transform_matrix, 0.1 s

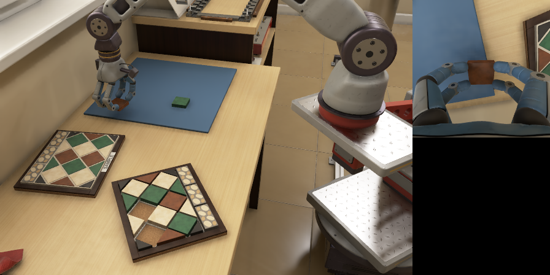R 848 -390 48, 0 0 -100, 82 57 0, 40, tips 19 -28 131, 18 28 130, -18 28 130, -18 -28 130. Base. Camera 1085 645 670, -37 -72 -59, -89 46 0
matrix: -0.567 0.824 -0.003 0.848 0.824 0.567 0.004 -0.390 0.005 0.000 -1.000 0.048; gripper: 0.040; thumb: 0.019 -0.028 0.131; index: 0.018 0.028 0.130; middle: -0.018 0.028 0.130; ring: -0.018 -0.028 0.130
base: 0.000 0.000 0.000

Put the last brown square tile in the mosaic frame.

matrix: -0.574 0.819 -0.004 0.854 0.819 0.574 0.005 -0.359 0.007 -0.001 -1.000 0.057; gripper: 0.025; thumb: 0.019 -0.025 0.129; index: 0.018 0.022 0.128; middle: -0.018 0.022 0.128; ring: -0.018 -0.023 0.129
